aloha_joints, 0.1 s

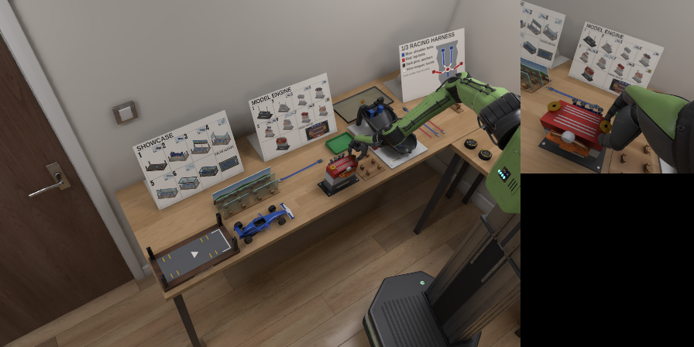R joints -42 60 99 -44 125, 303 -526 147, 29 10 -95, 33 -95 0, 15, tips 14 26 124, 16 68 125, 6 44 71, -10 40 62. Torso joints 913. Base. Camera 924 547 1447, -12 -63 -77, -98 20 0
[-0.728, 1.054, 1.733, -0.762, 2.173, 0.16, 0.014, 0.026, 0.124, 0.016, 0.068, 0.125, 0.006, 0.044, 0.071, -0.010, 0.040, 0.062, 0.913, 0.000, 0.000, 0.000]

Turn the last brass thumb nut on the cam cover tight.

[-0.805, 1.153, 1.666, -0.484, 2.018, 0.10, 0.015, 0.030, 0.125, 0.015, 0.064, 0.125, 0.006, 0.044, 0.074, -0.010, 0.040, 0.066, 0.913, 0.000, 0.000, 0.000]
